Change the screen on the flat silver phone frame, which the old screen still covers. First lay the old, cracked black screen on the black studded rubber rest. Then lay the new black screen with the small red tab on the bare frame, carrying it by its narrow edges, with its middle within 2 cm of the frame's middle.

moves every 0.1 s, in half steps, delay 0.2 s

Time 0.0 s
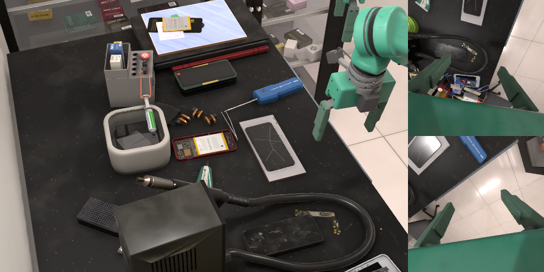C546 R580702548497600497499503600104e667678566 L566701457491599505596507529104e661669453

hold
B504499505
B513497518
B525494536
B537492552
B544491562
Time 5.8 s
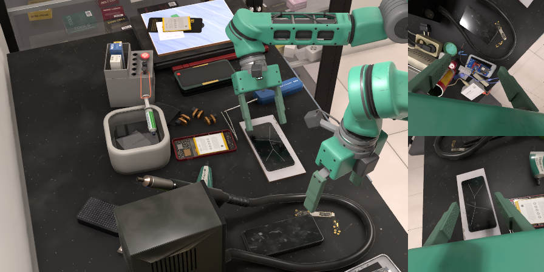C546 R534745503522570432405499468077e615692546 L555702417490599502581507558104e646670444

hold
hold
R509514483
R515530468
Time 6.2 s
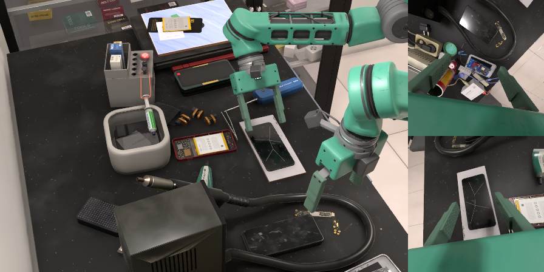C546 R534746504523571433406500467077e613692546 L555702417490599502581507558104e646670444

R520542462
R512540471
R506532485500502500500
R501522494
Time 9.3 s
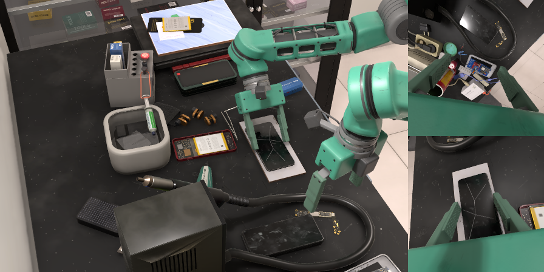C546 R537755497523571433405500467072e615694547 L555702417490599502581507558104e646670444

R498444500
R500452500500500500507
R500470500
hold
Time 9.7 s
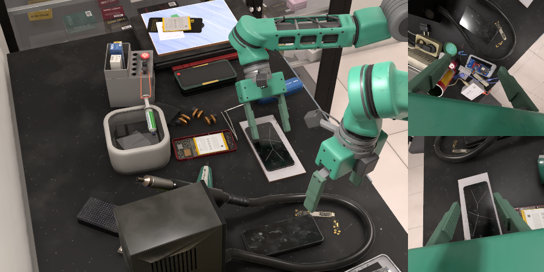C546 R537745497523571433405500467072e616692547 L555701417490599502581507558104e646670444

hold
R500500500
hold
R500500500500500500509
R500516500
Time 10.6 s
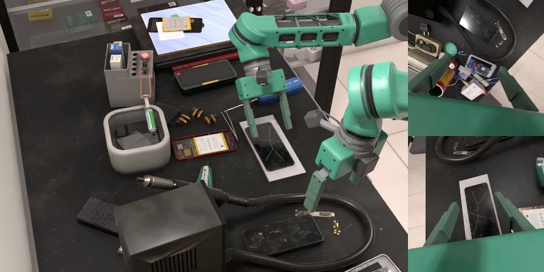C546 R537746497523571433405500467078e616692547 L555701417490599502581507558104e646670444

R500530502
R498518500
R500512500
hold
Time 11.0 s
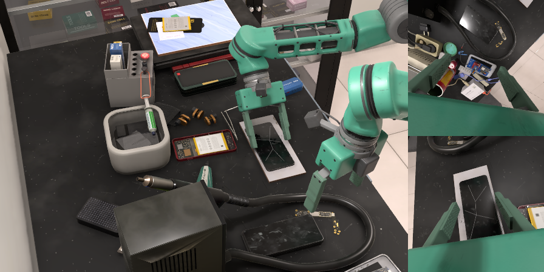C546 R537754497522571433405500468078e615693547 L555701417490599502581507558104e646670444

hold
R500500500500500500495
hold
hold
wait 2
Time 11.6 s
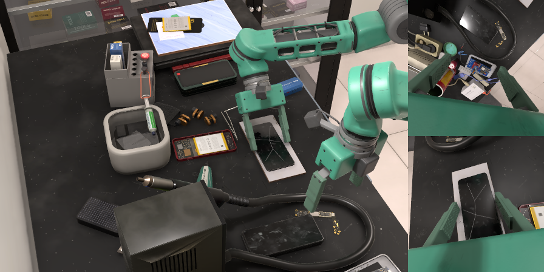C546 R537756497522571433405500468078e615694547 L555701417490599502581507558104e646670444

hold
hold
R500502500
R500504500
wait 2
R500504500500500500496
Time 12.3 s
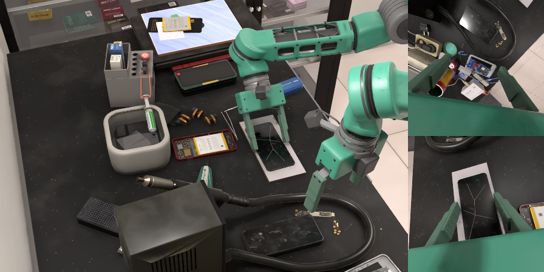C546 R537756497523571433405500468073e615694547 L555701417490599502581507558104e646670444

hold
R500504500500500500495
hold
hold
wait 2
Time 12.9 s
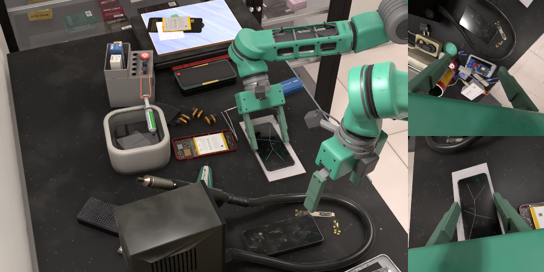C546 R537756497523570433405500468072e615694547 L555702417490599502581507558104e646670444

hold
R502492500
R502478500
R500456500
R500446500
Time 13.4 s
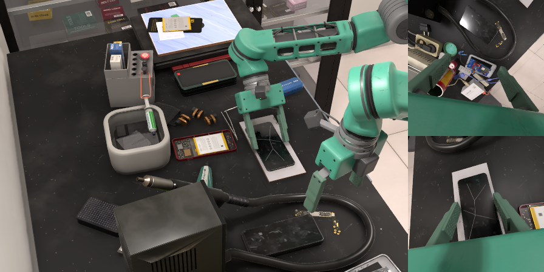C546 R537755497523570433405500468071e615694547 L555702417490599502581507558104e646670444

R498444500
R500454500
R500470500
R500488500500500500500
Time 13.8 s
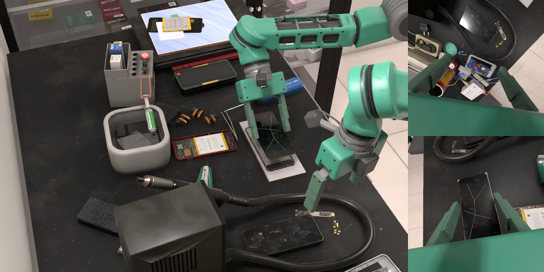C546 R537745497522571433405500468071e616692547 L555701417490599502581507558104e646670444

hold
R500500500
hold
R491492495500504500500
R472480484500510500500
R448466470500520500500
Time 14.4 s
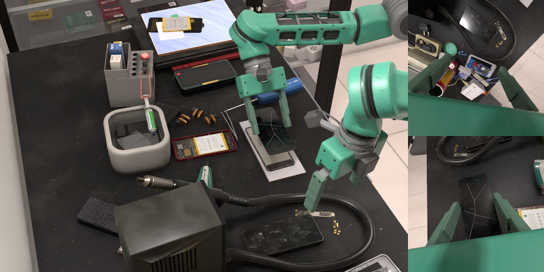C546 R537743497522571433405500468071e617691547 L555701417490599502581507558104e646670444

R425454459500528500500
R408450450500532500500
R397452443500536500500
R393458440500538502500
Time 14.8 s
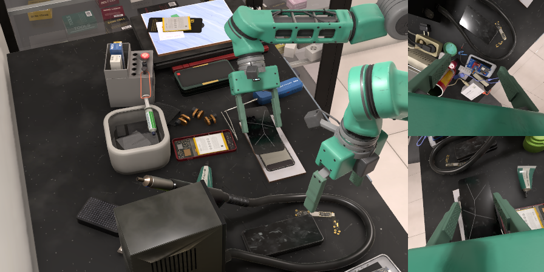C546 R528737492515571431402500479071e613691547 L555701417490599502581507558104e646670444

R389466440500540502500
R387474439500538502500e436508485 Le500498500
R386482439500538502500
R384490439500538502500
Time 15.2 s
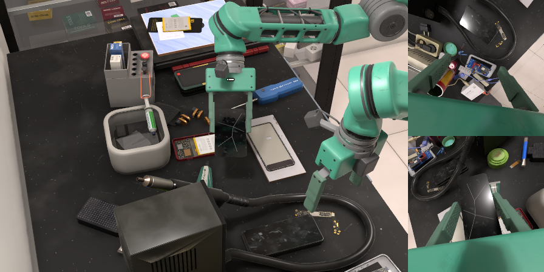C546 R508729481498571430400500503071e601691546 L555701417490599502581507558104e646670444

R384496439500540500500
R385504441500540500500
R385506441500540502500
R387512443500538502500
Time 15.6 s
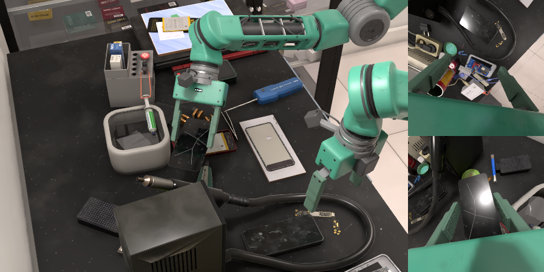C546 R486726469481571432404501528071e587691541 L555701417490599502581507558104e647670444

R387518443500538502500
R389528446502538502500
R394538448502538502500
R408548452500534500500
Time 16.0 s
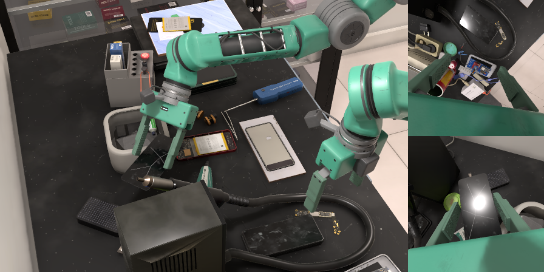C546 R464728457464571439414501551071e573688533 L555702417490599502581507558104e647670444

R423558459500528500500
R442564469502520500500
R461566476502512502500
R478564485
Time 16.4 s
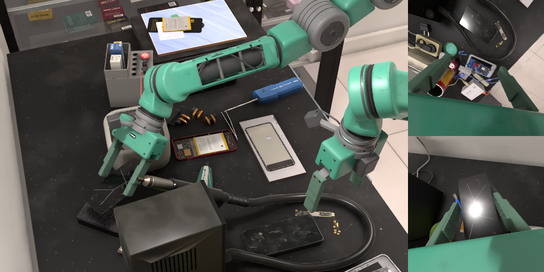C546 R445737448452571448428501569071e559681524 L555701417490599502581507558104e647670444

R489558492500502500500
R494546497
R496534499
R498520500
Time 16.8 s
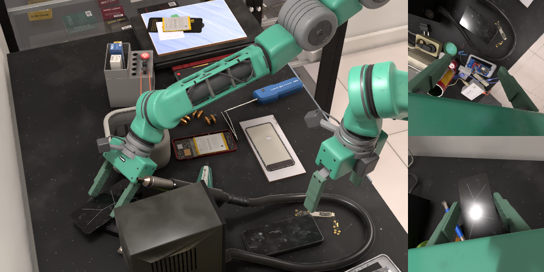C546 R439748444448571451431500573071e552677518 L555701417490599502581507558104e647670444

R500510500
hold
hold
hold
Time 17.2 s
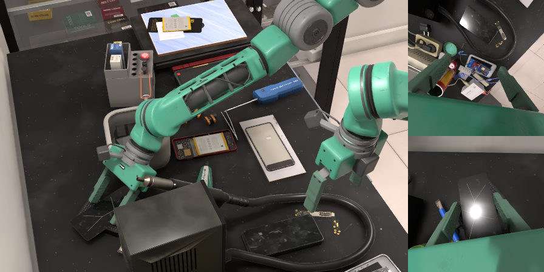C546 R439753444448571452432500573071e550676517 L555701417490599502581507558104e646670444

hold
hold
R502504500
hold
hold
R502504500500500500510
R502504500500500500506
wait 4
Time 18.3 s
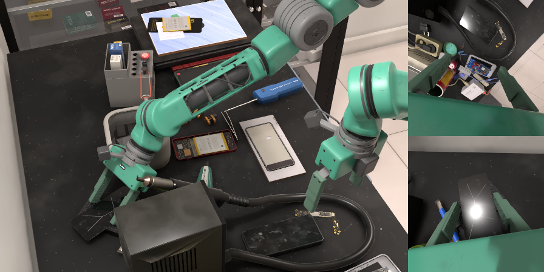C546 R439753444448570451432500573073e550676517 L555701417490599502581507558104e646670444

hold
hold
R504482501
R507458505
R513430524
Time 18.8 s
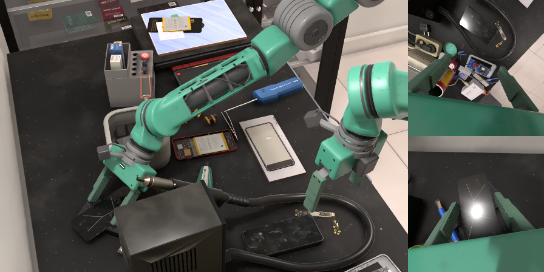C546 R439753444448571452432500573077e550676517 L555701417490599502581507558104e646670444

R521422548
R534422570
R543432583e567538554
R547444592e569536554
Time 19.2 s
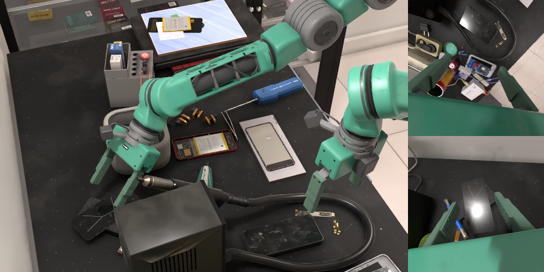C546 R442740450448571452432500573078e557680522 L555701417490599502581507558104e646669444

R549456598e569532552
R552466602
R554478605
R553486607500504498500
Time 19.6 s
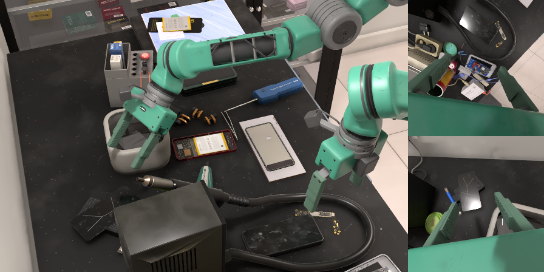C546 R451729467448570452432500573078e570687532 L555701417490599502581507558104e646669444

R553490609500508498500
R553492609502512498500
R553496609502516498500
R553500609500516498500
